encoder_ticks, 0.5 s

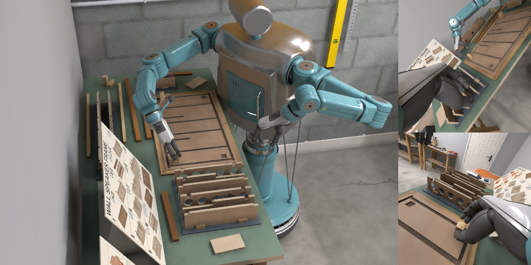R joints 91 13 -74 63 102 -63 -10, 577 40 58, -32 20 -92, 51 86 1, 32, tips 15 23 124, 21 71 125, 4 70 126. L joints 92 87 -57 120 111 -74 -15, 422 326 173, 0 0 -100, -64 76 0, 21, tips 15 -29 124, 21 -65 125, 4 -65 126. Torso joints 216. Base. Camera 1494 1064 1197, -56 -56 -61, -71 71 1
3081,2199,1204,2767,3213,1327,1939,32,15,23,124,21,71,125,4,70,126,3096,3040,1398,3412,3311,1206,1878,21,15,-29,124,21,-65,125,4,-65,126,216,0,0,2048

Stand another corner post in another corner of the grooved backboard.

3053,2195,1201,2758,3202,1345,1920,32,15,23,124,21,71,125,4,70,126,3096,3040,1398,3412,3311,1206,1878,21,16,-29,124,21,-65,125,4,-65,126,216,0,0,2048
